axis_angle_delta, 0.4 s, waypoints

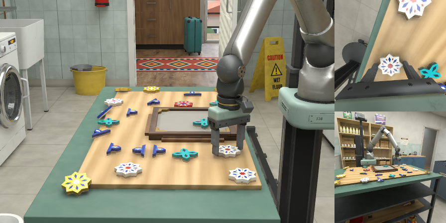R 387 -345 33, 0 0 -100, 50 -86 0, 72. Camera 1588 -478 529, -95 -3 -31, -3 100 -1

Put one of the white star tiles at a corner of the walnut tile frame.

position: -0.9 -0.1 2.3; gripper: 6.2
